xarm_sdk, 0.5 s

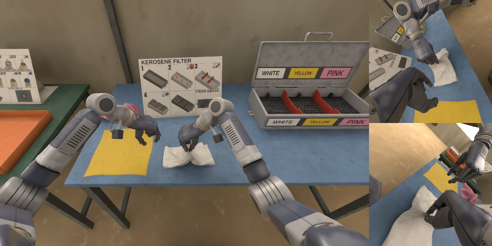R 527 -15 45, 1 0 -100, -8 100 0, 0, tips 15 38 125, 17 52 126, 7 45 63, -10 43 56, -22 42 51. L 524 136 103, 0 0 -100, -35 94 0, 18, tips 15 -24 124, 15 -70 126, 6 -44 74, -10 -40 66, -22 -39 59. Base. Head 0 45. Camera 116 1 617, 70 0 -71, 0 -100 0
right.set_servo_cartesian([527.0, -15.4, 45.0, -179.9, 0.5, -175.4])
right.set_gripper_position(0)
right.move_thumb(15.0, 37.9, 124.9)
right.move_index(16.6, 52.3, 125.9)
right.move_middle(6.7, 44.9, 62.9)
right.move_ring(-9.9, 42.9, 55.7)
right.move_little(-21.9, 41.7, 50.9)
left.set_servo_cartesian([523.6, 135.6, 102.9, 179.7, 0.0, -159.5])
left.set_gripper_position(155)
left.move_thumb(14.9, -24.1, 124.4)
left.move_index(15.4, -69.6, 125.5)
left.move_middle(6.4, -43.5, 74.0)
left.move_ring(-9.9, -39.8, 66.2)
left.move_little(-21.6, -39.1, 59.4)
base.move(0.0, 0.0, 0.0)
head.move(-0.1, 45.1)

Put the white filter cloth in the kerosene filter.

right.set_servo_cartesian([526.9, -19.1, 95.8, -180.0, 4.9, -175.4])
right.move_thumb(18.0, 66.7, 112.0)
right.move_index(22.2, 23.7, 112.2)
right.move_middle(6.7, 44.9, 62.8)
right.move_ring(-10.0, 43.1, 55.4)
right.move_little(-21.5, 41.5, 51.4)
left.set_servo_cartesian([523.6, 135.4, 102.7, 179.7, 0.0, -159.5])
left.set_gripper_position(149)
left.move_thumb(15.1, -24.2, 124.4)
left.move_index(15.3, -69.3, 125.5)
left.move_middle(6.4, -43.6, 74.2)
left.move_ring(-9.9, -39.9, 66.3)
left.move_little(-21.4, -39.2, 59.2)
base.move(0.0, -0.2, 0.0)
